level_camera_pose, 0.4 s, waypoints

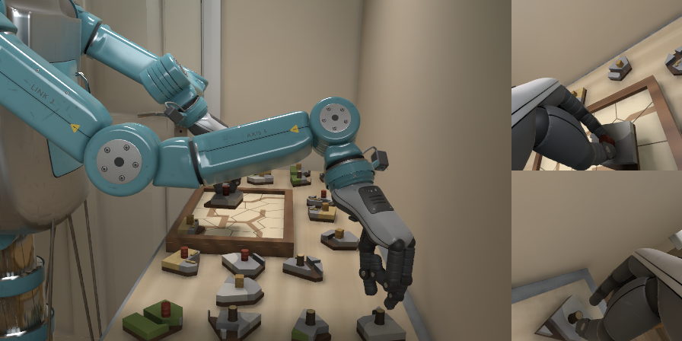R 165 307 603, 0 100 -1, 43 -1 -90, 11, tips 16 28 124, 15 65 125, 6 43 75. L -49 261 926, 1 100 0, -95 1 -31, 2, tips 15 -34 125, 16 -58 126, 7 -44 70. Base. Camera 377, 0 24 97, 100 -2 0
R541577401500600499543499410011t500500500i500500500m500500500 L488565482501600500405501469002t500500500i500500500m500500500 B500500500

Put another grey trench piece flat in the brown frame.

Rt500501500 L484570476500600500409500459000t500496499i501504499
